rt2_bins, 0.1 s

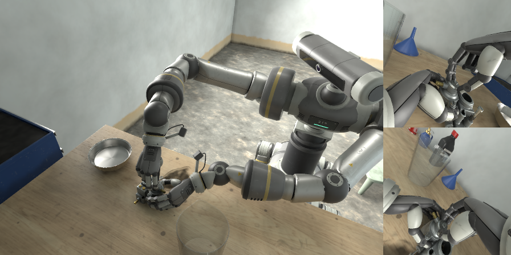R 714 -393 82, 3 1 -100, 95 31 3, 18, tips 13 24 104, 20 54 105, 6 54 105, -8 35 49, -18 34 45. L 711 -397 42, 10 -94 -34, -99 -10 -1, 55, tips 13 -13 103, 17 -79 105, 3 -80 104, -11 -70 101, -23 -72 92. Camera 1094 -89 669, -70 -35 -62, -46 89 2

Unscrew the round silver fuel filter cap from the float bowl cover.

0 128 128 128 128 128 160 204 128 128 128 128 129 128 127 129 128 128 128 128 128 128 128 128 128 128 128 128 128 129 128 128 128 128 128 128 128 128 128 128 128 128 128 128 128
